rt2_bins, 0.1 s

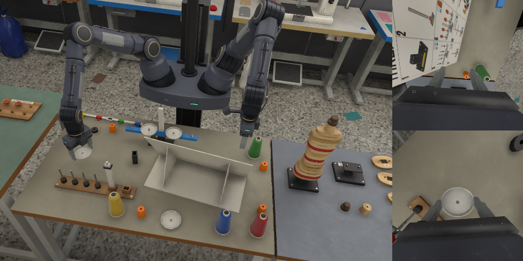R 506 -390 63, 0 0 -100, -87 49 0, 79. L 458 295 237, 0 0 -100, -100 0 0, 60. Base. Camera 1323 175 1099, -71 -6 -70, -14 99 6

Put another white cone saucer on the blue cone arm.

0 115 139 133 128 128 137 96 128 128 128 128 128 128 117 128 128 128
